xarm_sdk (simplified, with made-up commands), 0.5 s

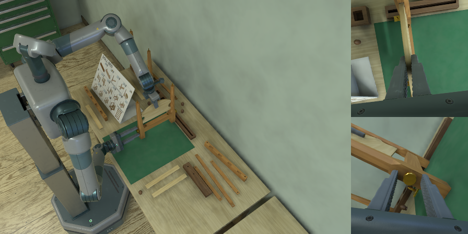R 424 -84 855, 100 0 -1, -1 -31 -95, 46. L 576 -84 1020, 20 0 -98, 0 -100 0, 9. Base. Camera 5 -1095 2448, 35 49 -80, 83 -56 2
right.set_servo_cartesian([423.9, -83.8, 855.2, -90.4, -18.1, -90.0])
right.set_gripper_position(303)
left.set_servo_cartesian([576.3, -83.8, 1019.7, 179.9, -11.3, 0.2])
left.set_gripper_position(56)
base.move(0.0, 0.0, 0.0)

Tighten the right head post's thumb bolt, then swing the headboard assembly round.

right.set_servo_cartesian([431.0, -143.2, 905.7, -85.7, -20.2, -89.5])
left.set_servo_cartesian([575.9, -84.2, 1019.7, 179.9, -11.2, 0.2])
left.set_gripper_position(1)
base.move(-0.1, 0.2, 0.0)
